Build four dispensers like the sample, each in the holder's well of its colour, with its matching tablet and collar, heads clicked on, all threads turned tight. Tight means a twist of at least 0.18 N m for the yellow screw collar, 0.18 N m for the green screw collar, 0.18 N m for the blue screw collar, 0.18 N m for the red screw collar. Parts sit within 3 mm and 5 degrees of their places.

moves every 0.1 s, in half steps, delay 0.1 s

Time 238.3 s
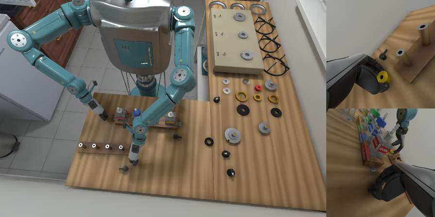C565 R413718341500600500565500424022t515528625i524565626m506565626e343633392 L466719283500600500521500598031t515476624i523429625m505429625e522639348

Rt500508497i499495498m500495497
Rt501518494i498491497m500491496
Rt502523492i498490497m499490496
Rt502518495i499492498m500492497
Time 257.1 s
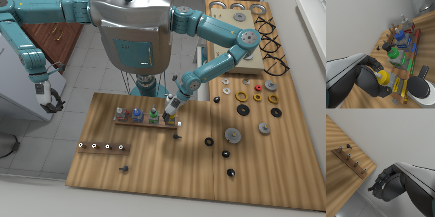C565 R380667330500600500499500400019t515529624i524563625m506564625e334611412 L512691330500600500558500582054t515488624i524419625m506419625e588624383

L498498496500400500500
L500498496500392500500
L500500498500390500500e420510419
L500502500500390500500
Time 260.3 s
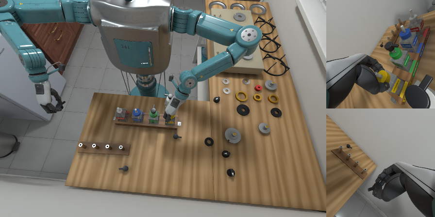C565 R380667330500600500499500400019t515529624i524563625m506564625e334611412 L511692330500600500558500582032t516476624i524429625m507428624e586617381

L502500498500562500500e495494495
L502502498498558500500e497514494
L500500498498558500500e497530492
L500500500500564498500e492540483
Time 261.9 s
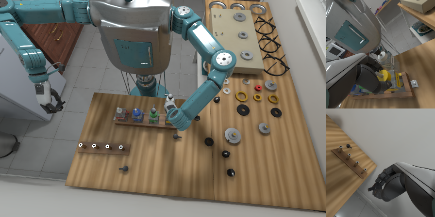C565 R380667330500600500499500400019t515529624i524563625m506564625e334611412 L511692330499600500535500406031t522476624i523428625m505432625e560626357

hold
Lt490475492m501507497
hold
Lt489476492
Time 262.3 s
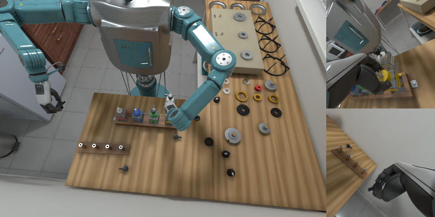C565 R380667330500600500499500400019t515529624i524563625m506564625e334611412 L511692330499600500535500406031t521476624i523428625m505431625e560626357

hold
hold
Lt494486497i500508499m501504499
Lt500499500i500501500m500501500
Lt501501500i500499500m500499500
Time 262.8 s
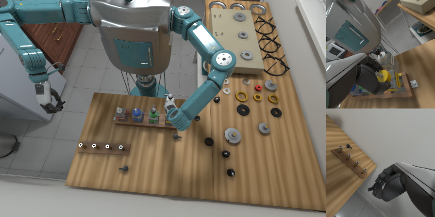C565 R380667330500600500499500400019t515529624i524563625m506564625e334611412 L511692330499600500535500406032t519476624i523428626m506431625e560626357

Lt501501500i500498500m500498500
L502502500t500501500i500498500m500497500
Lt500502500i500498500m500497500
Lt498509500i500493500m500492500
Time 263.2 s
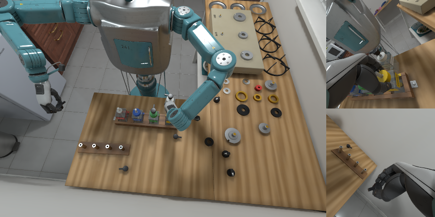C565 R380667330500600500499500400019t515529624i524563625m506564625e334611412 L511692330500600500534500406037t520479625i523425626m505428625e560626357

Lt497509500i500493500m501491501
Lt496507500i501495500
Lm501497500
hold
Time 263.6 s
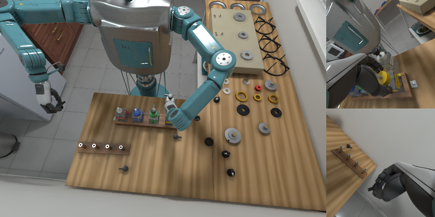C565 R380667330500600500499500400019t515529624i524563625m506564625e334611412 L512692330500600500534500406053t517487625i523419626m506419626e560626357

Lt499500500
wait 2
L500472500
L500442500e504468504
L500414500e504458504
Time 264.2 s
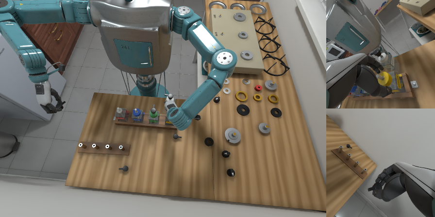C565 R380667330500600500499500400019t515529624i524563625m506564625e334611412 L512688330499600500534500406054t516488625i524418626m507419625e561625357

L504404498500494500500e507454507
L511430487500468500500
L519468478500438500500
L525500473502420500500
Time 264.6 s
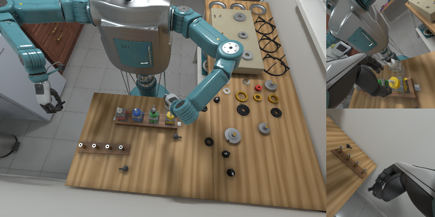C565 R380667330500600500499500400019t515529624i524563625m506564625e334611412 L513672328500600499549499413054t515488625i524418626m507419625e563617359

L526516469502412502500e553508538
L526524469500408502500e556504546
L526526469500408500500
L528528468500408500500
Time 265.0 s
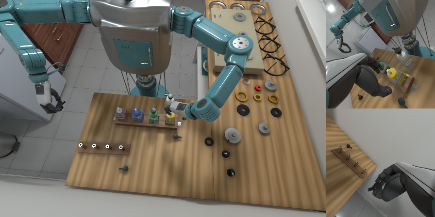C565 R380667330500600500499500400019t515529624i524563625m506564625e334611412 L519675321500600500593500462054t515488625i524418626m507419625e575618367

L528530468500408500500
L528528468500406500500
L526526469498408500500e531494541
L525524471498412500500
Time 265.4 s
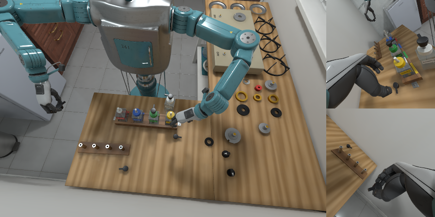C565 R380667330500600500499500400019t515529624i524563625m506564625e334611412 L525681315500600500595500531054t515488625i524418626m507419625e584620378

L525524471500416500500
L525524473500420500500
L523524475500422500500e502508504
L523524473500420500500e497522494
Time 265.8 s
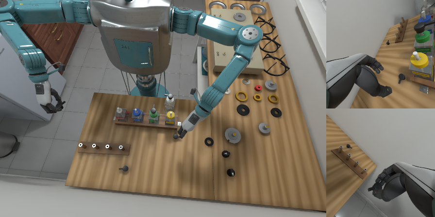C565 R380667330500600500499500400019t515529624i524563625m506564625e334611412 L530687309500600500560500580054t515488625i524418626m507419625e587618382

L525524469500416500500e490518483
L523520469498420500500e481508472
L517518476498436500500
L512514484498458500500
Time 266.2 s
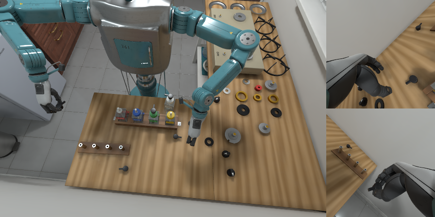C565 R380667330500600500499500400019t515529624i524563625m506564625e334611412 L535691303500600500506500600054t515488625i524418626m507419625e585622379

L507506493498480500500
hold
hold
hold
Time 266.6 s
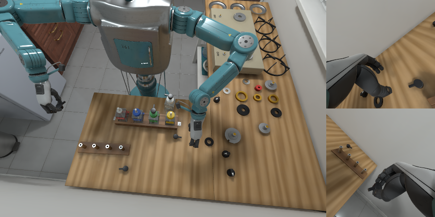C565 R380667330500600500499500400019t515529624i524563625m506564625e334611412 L536693301500600499492501600054t515488625i524418626m507419625e584623377

B499501502
B498506510
B496513522
B494520535
B492527546
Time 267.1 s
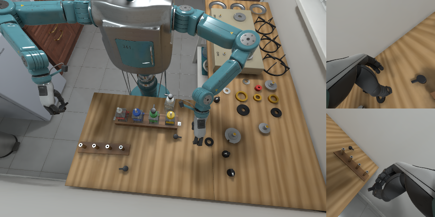C565 R386667328501600500502500400019t515529624i524563625m506564625e338611408 L543693304500600499489501599054t515488625i524418626m507419625e589623381

L502500500 B489533556
B487537564
B486539569
B486540572
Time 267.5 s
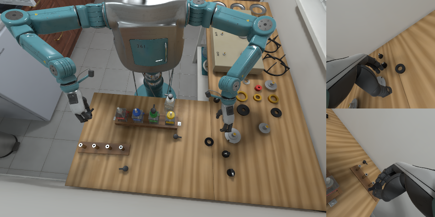C565 R422667319500600500519500402019t515529624i524563625m506564625e361611390 L581693323500600499472501596054t515488625i524418626m507419625e612623406

B486541573
B486540571
B487538566
B488534560
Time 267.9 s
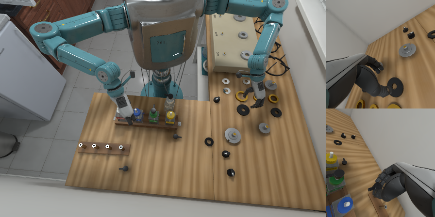C565 R470667318500600500541500409019t515529624i524563625m506564625e395611373 L625693357500600499451501587054t515488625i524418626m507419625e636623445

B490529551
B493523541
B495516529
B497509517
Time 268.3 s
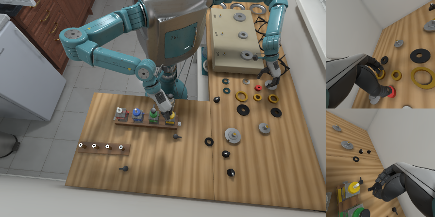C565 R505666324500600500555500416019t515529624i524563625m506564625e421611366 L651693388500600499438501578054t515488625i524418626m507419625e647623477

hold
hold
hold
hold
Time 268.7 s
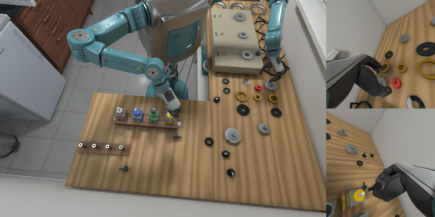C565 R511667325500600500557500418019t515529624i524563625m506564625e426611365 L654693393500600499435501576054t515488625i524418626m507419625e649623482

hold
R502512502 L498524500500492500500
R502526500500498500500 L498548498500484500500
R504528500500496500500 L498556500502482500500
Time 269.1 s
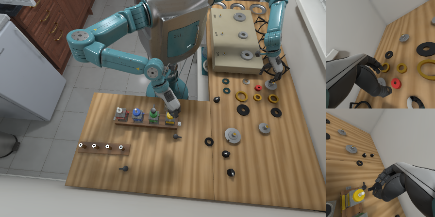C565 R511668325500600500557500418019t515529624i524563625m506564625e426611365 L654694393500600499434501575054t515488625i524418626m507419625e649623481

R504524502 L498548500502484500500
R502514502 L498528500500490500500
L498510500
hold
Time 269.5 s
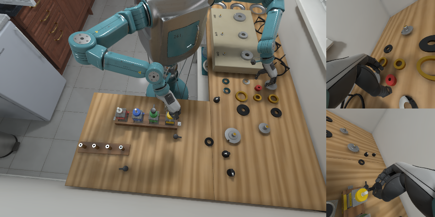C565 R512672326500600500559500419019t515529624i524563625m506564625e427613364 L654704393500600500426500567054t515488625i524418626m507419625e648627477

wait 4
R498500498
hold
hold
hold
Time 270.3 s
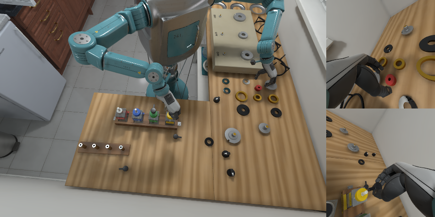C565 R511673325500600500559500419019t515529624i524563625m506564625e427613364 L654704393500600500426500567054t515488625i524418626m507419625e648627477

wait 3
R502508514
R503518526498502500500
R501522524
R500522516500502500500
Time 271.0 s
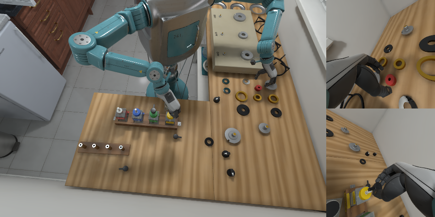C565 R512675329500600499558499419019t515529624i524563625m506564625e426614364 L654704393500600500426500567054t515488625i524418626m507419625e648627477

R501524508
R500522502
R500520500
R500522500t501518494
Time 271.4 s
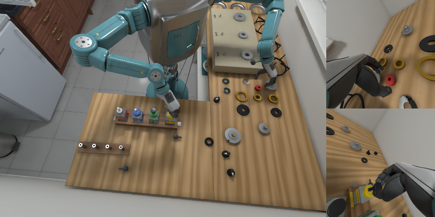C565 R512679330500600499558499418019t515529624i524563625m506564625e427615364 L654704393500600500426500567054t515488625i524418626m507419625e648627477

R498526500t502520493i498490497m499490496
R498530500t502523492i498489496m499489496
Rt503524492i498488496m500489496
R498524498
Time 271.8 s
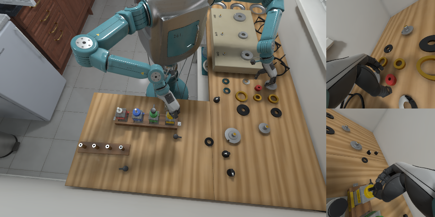C565 R512681330501600499558498418018t515529623i524562625m505563624e427616363 L654704394500600500426500567054t515488625i524418626m507419625e648627477

hold
hold
R496512500
R496504500
R498496500e500492500
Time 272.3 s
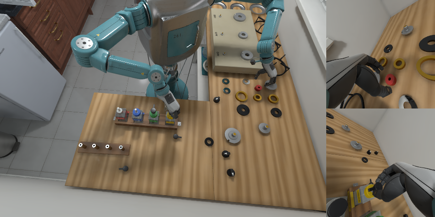C565 R512681330501600499558499418019t515529624i524562625m506563624e427616363 L654704394500600500426500567054t515488625i524418626m507419625e648628477

R498490500e500490502
R500490500t502521493i498490497m500490496e500492504
R500494500t501516495i499492497m500492497
hold
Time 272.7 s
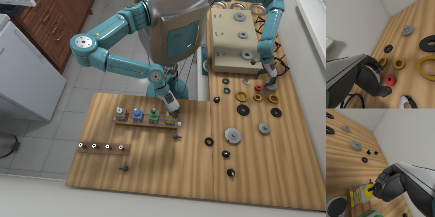C565 R512680330500600500558500418019t515529624i524562625m506564625e427615364 L654704393500600500426500567054t515488625i524418626m507419625e648627477

hold
hold
hold
hold
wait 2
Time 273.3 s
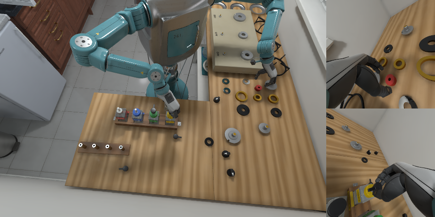C565 R512679330500600499558499418019t515529624i524562625m506564625e427615364 L654704393500600500426500567054t515488625i524418626m507419625e648627477

R500504500t501508498i499496499m500496498
R500506500t500501500i500499500m500499500
Rt500499500i500501500m500501500
Rt500499500i500502500m500502500
R500500500t500499500i500502500m500502500
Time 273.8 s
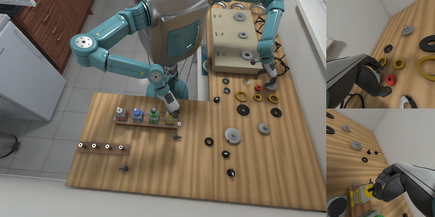C565 R512680330500600500558500418022t515527624i525563625m507565625e427615363 L654704393500600500426500567054t515488625i524418626m507419625e648627477

Rt500498500i500503500m500503500
Rt500492500i500509500m500508500
Ri499509500m500508500
Ri499507500
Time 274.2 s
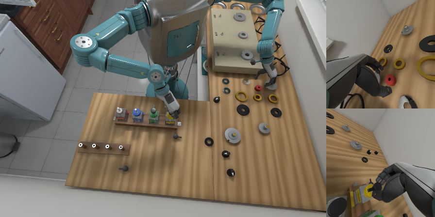C565 R512680330500600500558500418030t515524624i525568625m507569625e427615363 L654704393500600500426500567054t515488625i524418626m507419625e648627477

hold
Rm500501500
hold
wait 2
L511518493
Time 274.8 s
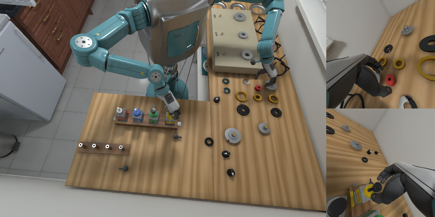C565 R512680330500600500558500418041t515518624i524575625m507575625e427615363 L654704393500600500426500567054t515488625i524418626m507419625e648627477

L521538487
L517548490
L507548495t500497500i500503500m500503500e496516480
L502544500t500495500i500505500m500505500
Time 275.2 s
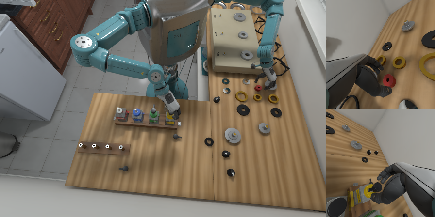C565 R512680330500600500558500418041t515518624i524575625m507575625e427615363 L657712392500600500426500567054t515488625i524418626m507419625e648630474

L500540500500500500500t500493500i500507500m500507500
L500526500t500489500i500511500m500511500
L500510500t500492500i500508500m500507500
R500500500 Lt500494499i500504499m500503499
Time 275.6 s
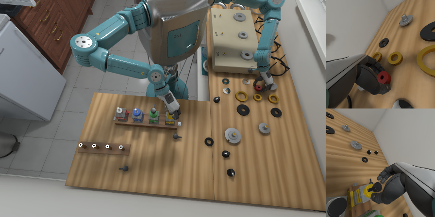C565 R512680330500600500558500418041t515518624i524575625m507575625e427615363 L657719392500600500426500567038t516480625i524426626m507427625e647634471

Lt501485496i499507498m500506498
Lt502475493i498511497m499510496
Lt502476493i498512497m499511496
R500496500 L500496500t502475493i498514497m499513496
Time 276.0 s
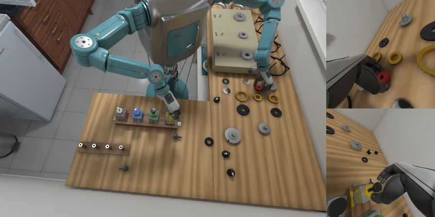C565 R512680330500600500558500418041t515518624i524575625m507575625e427615363 L657719392500600500426500567032t516476624i524429625m506429625e647634471

R500476500 L500474500
R502456498500504500500 L498448498
R507456487500526500500 L487424495500502500500
R515472474500550500500 L471414493500504500500e503458512
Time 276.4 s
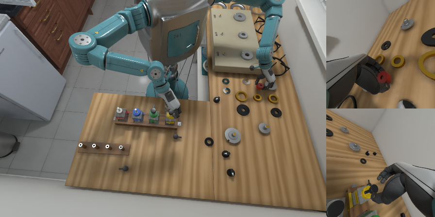C565 R512675330500600500557500418041t515518624i524575625m507575625e426614364 L657714391500600500426500567032t516477624i523430626m505430625e648631473

R522496463500570500500 L446420490500510500500
R525512457500580500500e596480460 L426434487502514500500
R525520455500584500500e608488463 L416444484502516500500
R525522453498586500500e613498468 L413446482500516500500
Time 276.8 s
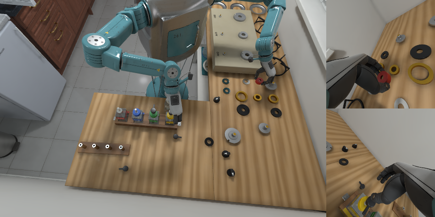C565 R516674321500600500504500400041t515518624i524575625m507575625e441609357 L644695389500600500431500573032t516477624i523430626m505431625e648624474

R525522455498586500500e614506476 L411446482500516502500
R523526459500584500500 L409446483500516502500
R517550472500574500500 L409448481500516500500
R510576481498564500500 L409450481502514500500t501475492e484468452
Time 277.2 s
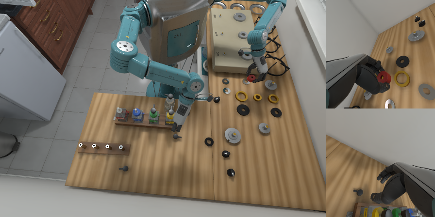C565 R522679312500600500444500417041t515518624i524575625m507575625e465610352 L624684385500600500441500581032t516477624i523430626m505431625e647619468

R505590489498554500500 L411448482502514500500e480464450
R502592496498546500500 L411448482500516502500e478468454
R500576500500534500500 L411448482500516502500e476468454
R498554500500524500500 L416452486500516500500e470468451
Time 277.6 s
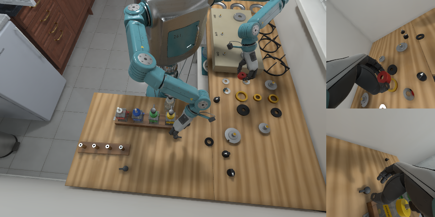C565 R522699310500600500417500445041t515518624i524575625m507575625e480623352 L605672381500600500450500587031t515477624i523430626m505430625e643612457

R498530500 L432460488500512500500e473472461
R500510500498504500500 L450472490500508502500
L475484495
L494496499500502500500
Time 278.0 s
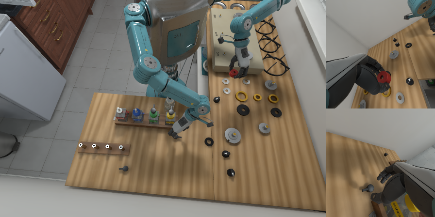C565 R522704310499600499412499452041t515518624i524575625m507575625e484629353 L592665378500600500457500590031t515477624i523430626m505430625e637606449

hold
hold
hold
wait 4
R500474500 L515500506500496500500
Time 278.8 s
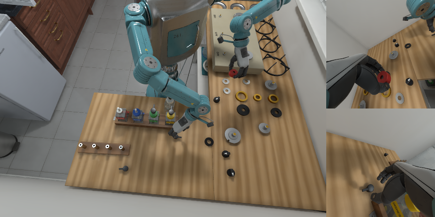C565 R522704310499600499412499452041t515518624i524575625m507575625e484629353 L592664378500600500458500591031t515477624i523430626m505430625e637606448

R500450500 L530500515500490500500
R500442500502500498500 L541500523500486500500
R500452500 L547500525500486500500t500475493i499514496m501512496
R498472500 L543500521500488500500
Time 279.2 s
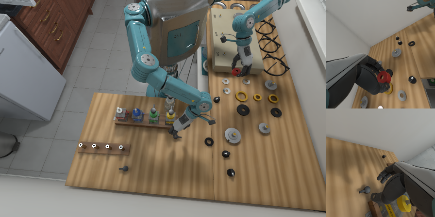C565 R522695310500600500413500452041t515518624i524575625m507575625e482624352 L597664381500600500452500588031t515477624i523430626m505430625e639607453

R500490500 L532500516500490500500
L517500508
hold
hold
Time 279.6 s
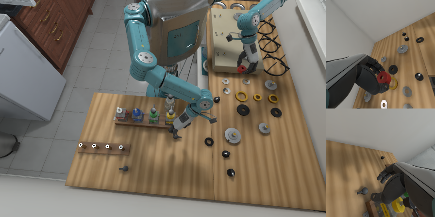C565 R522692310500600500412500452041t515518624i524575625m507575625e481622352 L604664385500600500446500584032t513477624i524431625m507430625e642608458

Lt504474492i498512497m499512496
hold
hold
L498500498
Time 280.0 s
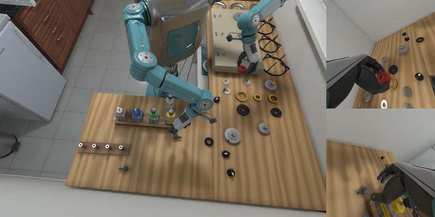C565 R522692310500600500412500452041t515518624i524575625m507575625e481622352 L604664385500600500446500584032t514477624i524430625m506430625e642608458

hold
hold
hold
B500499498
B501499492
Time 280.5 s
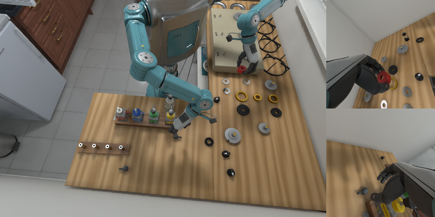C565 R522692310500600500412500452041t515518624i524575625m507575625e481622352 L604664385500600500446500584032t514477624i524430625m506430625e642608458

B503499485
B504499477
B505498469
Lt504475493 B505497461
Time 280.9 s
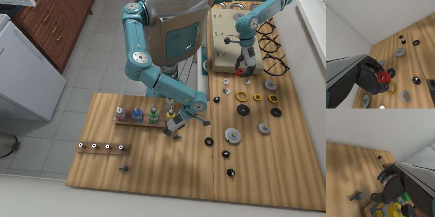C565 R515692309500600500410500456041t515518624i524575625m507575625e476622352 L600665380500600500450500587032t514477624i524430625m506430625e641608451

B506496454
B508496448
B509496443
B509495437
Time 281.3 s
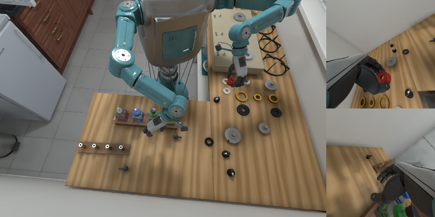C565 R489692307501600500404500471041t515518624i524575625m507575625e460622355 L584664363500600500465500594032t516477624i524430625m506431625e637608430

B510495432
B511494428
B511494426
B511494423
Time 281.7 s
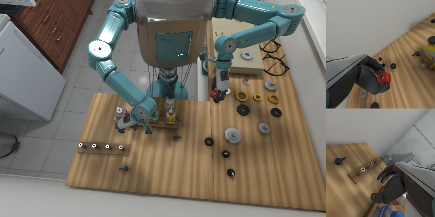C565 R455692311501600500400500492041t515518624i524575625m507575625e437622364 L559665345500600500486500599032t516477624i524430625m506431625e626608400

B511494421
B512494420
B512494420
B512493421
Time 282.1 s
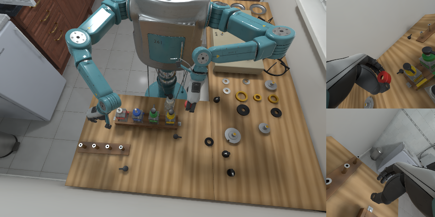C565 R417692324501600500401501517041t515518624i524575625m507575625e414622380 L527664331500600500511500599032t516477624i524430625m506431625e606608368

B511493422
B511494424
B511495428
B510495432
